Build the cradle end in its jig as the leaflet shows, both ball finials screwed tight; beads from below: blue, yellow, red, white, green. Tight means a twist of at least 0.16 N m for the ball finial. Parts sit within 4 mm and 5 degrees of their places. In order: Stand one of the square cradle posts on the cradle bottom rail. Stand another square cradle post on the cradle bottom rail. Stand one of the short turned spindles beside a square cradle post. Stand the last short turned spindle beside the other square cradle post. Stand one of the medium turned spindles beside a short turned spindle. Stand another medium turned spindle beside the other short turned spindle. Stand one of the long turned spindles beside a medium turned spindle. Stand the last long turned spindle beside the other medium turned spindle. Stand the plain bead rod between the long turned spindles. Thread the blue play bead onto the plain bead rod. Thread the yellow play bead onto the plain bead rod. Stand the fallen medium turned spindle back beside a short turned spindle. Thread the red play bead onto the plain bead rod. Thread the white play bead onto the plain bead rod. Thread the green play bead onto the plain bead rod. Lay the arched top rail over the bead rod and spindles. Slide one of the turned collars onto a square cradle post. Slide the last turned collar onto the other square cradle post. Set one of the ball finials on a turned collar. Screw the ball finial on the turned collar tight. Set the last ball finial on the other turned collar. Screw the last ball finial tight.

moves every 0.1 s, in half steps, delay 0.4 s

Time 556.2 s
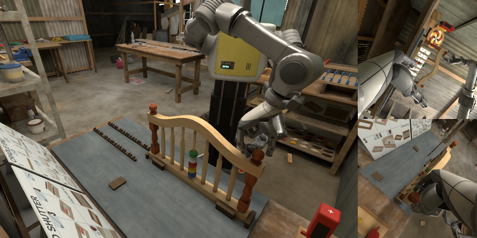C530 R560586356530594483420534549037t514524634i526578636m506577635r489547561e531502429 L605641460439423480538450578104t509510633i525388635m506387635r489387631e660612557

R499498497500394500500
R500498496498390499500e453488504
R502498497498390499500
R501498498498392499500e450502501
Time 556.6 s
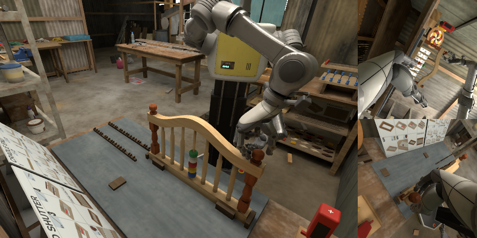C530 R560586355534594497407534511038t514524634i526578636m506578635r489544569e526499429 L604641461439423480538450578104t509510633i525388635m506387635r489387631e660612557

R503498499499392497500
R504496500499392497500e452518501
R504498500499392497500
R505498503499392497500
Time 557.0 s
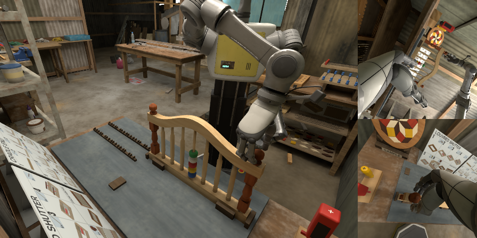C530 R560586355525594523429534438038t514524634i526578636m506578635r489544571e515498430 L604641460439423480538450578104t509510633i525388635m506387635r489387631e660612556

R504498505499392497500e467538496
R502498504498392499500
R504498505498392499500
R503500507501392498500e504548490
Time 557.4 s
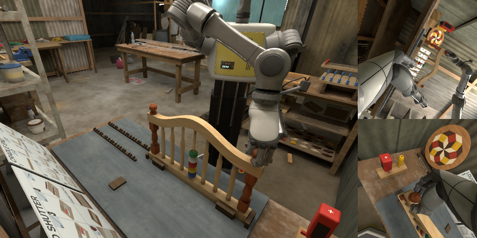C530 R560586355501594535497535406038t514524634i526578636m506578635r489544571e506504429 L604641461439423480538450578104t509510633i525388635m506387635r489387631e660612557

R502498508501392498500
R502498508500392500500
R499500509500390500500e539538491
R498500511500390500500e550528489
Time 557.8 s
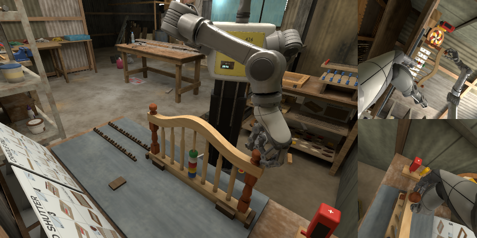C530 R560586355475594524567534434038t514524634i526578636m506578635r489544571e503513428 L604641461439423480538450578104t509510633i525388635m506387635r489387631e660612557

R498498511500392500500e553524491
R496498510500392500500e556520493
R495498508499392502500e558514494
R493498507499392502500t500502500i499496499m500498500e556512497 Le501502498
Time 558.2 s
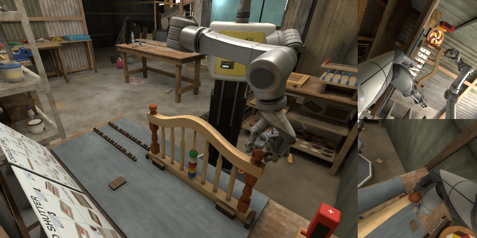C530 R560586356466594498594534505038t514524634i526578636m506578635r489544571e510520426 L604641460439423480538450578104t509510633i525388635m506387635r489387631e660612557

R491496506501392503500t501504500i499494499m500496500e548508499
R492496505501404503500i500495500e537504502
R495500504499430502500t501504500i500497500m500496500
R495498504499460502500i500501500m500496500
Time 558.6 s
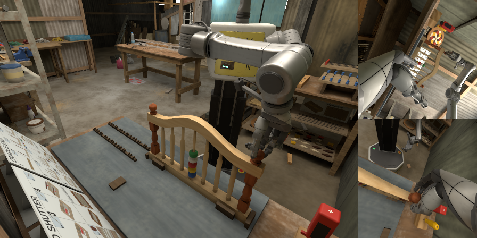C530 R560586356479594473560534572038t514524634i526578636m506578635r489544571e519524425 L604641460439423480538450578104t509510633i525388635m506387635r489387631e661613557

R496498502499484502500t500498500m500496500
Rm500499500
R498498503499500502500t500504500i500498500
Rt501507499i500497500m500499499r500500497
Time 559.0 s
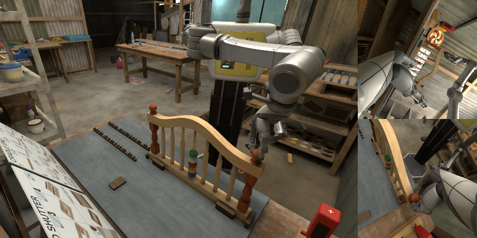C530 R560586356499594466507534594030t515528634i526573635m506573635r489544571e523524425 L605641460439423480538450578104t509510633i525388635m506387635r489387631e660612556

Rt500506499
Rt500505499m500498499r500500497
Rt500506499i499497499m500497499r500500497
Rt500506499i499496499r500500497
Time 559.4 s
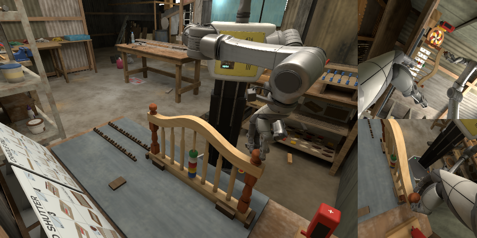C530 R560586356500594466502534594029t515528634i525573635m506572635r489544571e523524424 L604641460439423480538450578104t509510633i525388635m506387635r489387631e660612556

Rt500507498m500496499r500500497
Rt500507498i500496499r500501497
Rt500507498r500501497
Rt500507498
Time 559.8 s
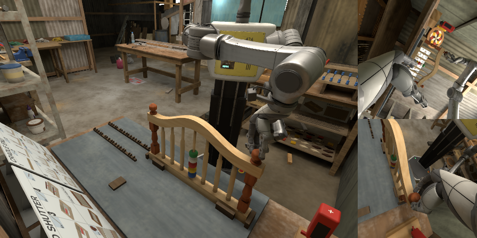C530 R560586356499594466503534594028t515529634i525573635m506572635r489544566e523524424 L604641460439423480538450578104t509510633i525388635m506387635r489387631e660612556

Rt500507499r500501498
R498498503500512500500
R498498503500530500500t500507499
R501498503500558500500t500508498
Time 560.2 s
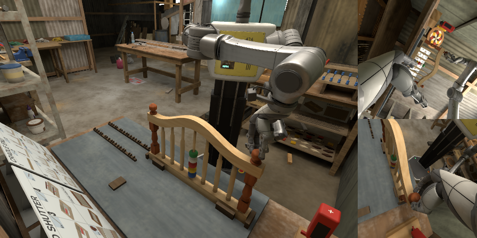C530 R560586356499594466503534594027t515529634i526572635m507571635r489545563e523524424 L604641460439423480538450578104t509510633i525388635m506387635r489387631e660612556

R502498501500588500500t500508498e491496499
R502498501500604500500t500509498i499495499r500501499
R502498501501608498500t500510498m500496499
R501498498499608497500t500511498m500495499e453488504
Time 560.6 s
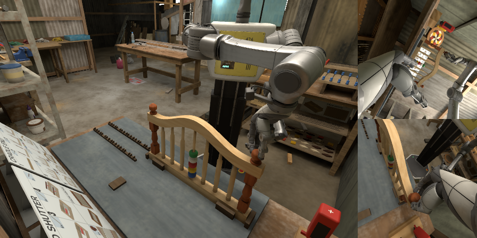C530 R560586356494594466518534592027t515529634i526572635m507571635r489546561e522525424 L605641461439423480538450578104t509510633i525388635m506387635r489387631e660612556

R499498497498608499500t500511498i499495499
R498498499498608499500t500511498
R498500499499606497500t500510498i499494499e453476508
R497500498499608497500t500510497
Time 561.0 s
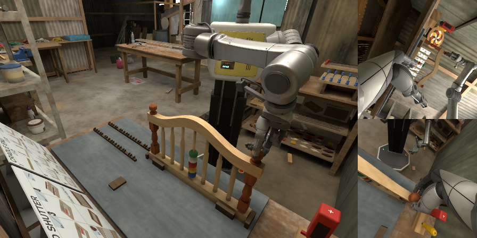C530 R560586356472594481577534554026t515529634i526572635m507571635r489547560e515522425 L605641460439423480538450578104t509510633i525388635m506387635r489387631e660612557

R494500499498608499500t500510497
R494500499500608500500t500510497e480458513
R493500500500608500500t500510497
R491500499500608500500t500510497
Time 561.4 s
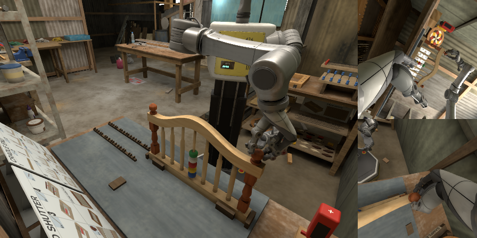C530 R560586356466594507592534481026t515530634i525572635m507572635r489547560e505517427 L604641460439423480538450578104t509510633i525388635m506387635r489387631e660612556

R492500502498606499500t500510498e515454507
R491500504499606502500t500510498
R491500504499608502500t500510498
R492500505499608502500t500510497e541474502
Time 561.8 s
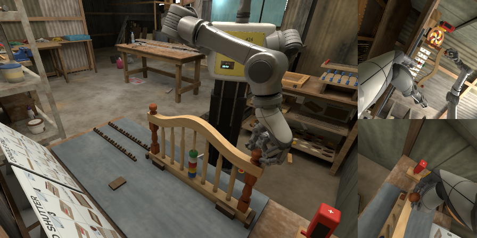C530 R560586355482594530549535420026t515530634i526572635m507572635r489547560e503508429 L605641460439423480538450578104t509510633i525388635m506387635r489387631e660612557

R492500505502608501500t500510497e551478501
R493500507502608501500t500510497
R495500508501606503500t500510498
R495500508501606503500t500510498e554504496
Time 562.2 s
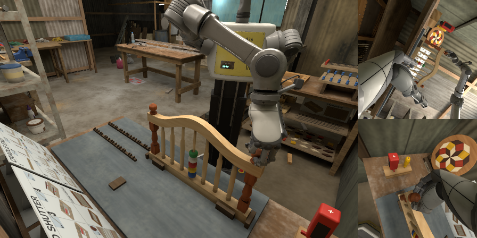C530 R560586355510594533475535410026t515529634i526572635m507571635r489547560e509499430 L604641461439423480538450578104t509510633i525388635m506387635r489387631e660612557

R496500510501608503500t500511498e557510496
R499498509502608501500t500511498e554518493
R501500510502606501500t500509498i499496499m500497499e549524493
R501500510502584501500t500503499i500498499m500498499e540524492
